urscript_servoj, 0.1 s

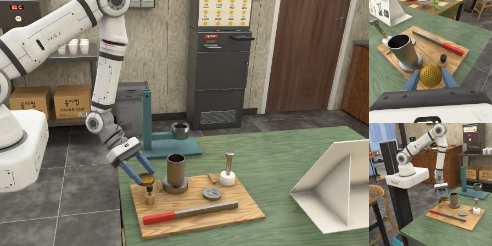R joints -23 56 138 -122 58 15, 462 -4 868, 56 -54 -62, -69 -72 0, 56. Torso joints 613. Base. Camera 355 -923 1465, 22 88 -41, 97 -23 3
servoj([-0.4016, 0.9781, 2.4086, -2.1258, 1.0148, 0.2646])
rq_move(126)
set_torso([0.613])
set_base([0.000, 0.000, 0.0000])

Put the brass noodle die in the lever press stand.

servoj([-0.4025, 0.8022, 2.4764, -2.0615, 0.9631, 0.1531])
rq_move(149)
